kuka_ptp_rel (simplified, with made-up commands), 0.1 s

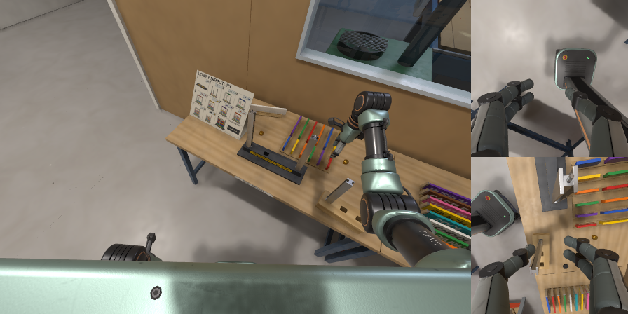R joints 33 21 73 18 -106 28, 568 -394 335, 1 0 -100, 83 -56 1, 44, tips 0 -31 145, 12 30 147, -12 30 147. L joints -52 4 139 1 -87 91, 152 252 241, 0 3 -100, -4 -100 -3, 49, tips 0 34 146, 12 -32 146, -12 -32 146. Torso joints 923. Base. Camera 123 0 942, 55 1 -83, 2 -100 0

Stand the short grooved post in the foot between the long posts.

R: PTP_REL {A1 -4.67, A2 3.60, A3 4.16, A4 4.27, A5 0.79, A6 2.20}
R: GRIP(43.6)
L: PTP_REL {A1 0.04, A2 -0.11, A3 0.00, A4 -0.07, A5 -0.04, A6 -0.08}
L: GRIP(49.6)
